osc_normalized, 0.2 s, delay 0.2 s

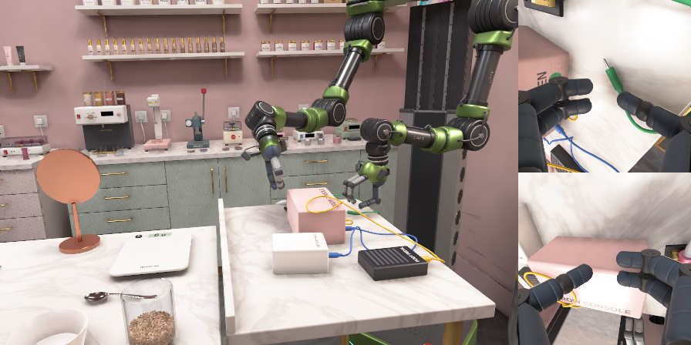R 713 -135 112, 5 31 -95, -65 -71 -27, 23, tips 0 -21 129, 12 20 130, -12 19 130. L 504 -13 31, 49 -27 -83, -73 40 -56, 24, tips 0 21 130, 12 -20 131, -12 -20 130. Base. Camera 1457 500 401, -70 -67 -24, -69 73 -3

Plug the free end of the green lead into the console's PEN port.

[0.000, 0.000, 0.000, 0.000, 0.000, 0.000, 0.63, 0.000, 0.000, 0.000, 0.000, 0.000, 0.000, 0.000, 0.000, 0.000, 0.000, 0.003, -0.001, 0.146, 0.060, -0.457, 0.61, 0.000, 0.000, 0.000, 0.000, 0.000, 0.000, 0.000, 0.000, 0.000, 0.000, 0.000, 0.000]
